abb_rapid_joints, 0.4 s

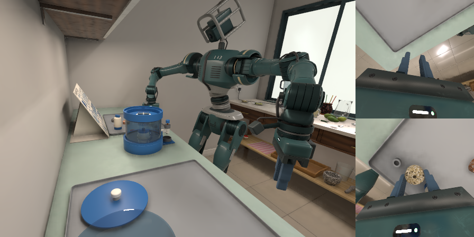R joints 60 64 -90 116 -114 72 1, 357 -276 44, 0 1 -100, 82 -58 0, 46. L joints 96 61 -121 43 -69 75 -77, 482 614 152, 0 0 -100, -82 -57 0, 25. Torso joints 431. Base. Camera 920 743 407, -59 -75 -28, -79 60 6
T_ROB_R: MoveAbsJ [60.1,64.4,-89.6,116.2,-113.8,72.2,0.8], vmax, fine, tool0;
T_ROB_R: g_MoveTo 46.3;
T_ROB_L: MoveAbsJ [95.5,60.7,-120.8,43.0,-68.6,74.5,-76.8], vmax, fine, tool0;
T_ROB_L: g_MoveTo 25.3;
Set_torso [431.4];
Set_base [0.0,0.0,0.0];

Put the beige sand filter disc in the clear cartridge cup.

T_ROB_R: MoveAbsJ [69.8,56.9,-86.9,116.1,-105.8,82.2,5.8], vmax, fine, tool0;
T_ROB_R: g_MoveTo 36.4;
T_ROB_L: MoveAbsJ [95.7,60.7,-120.8,43.1,-68.6,74.6,-76.7], vmax, fine, tool0;
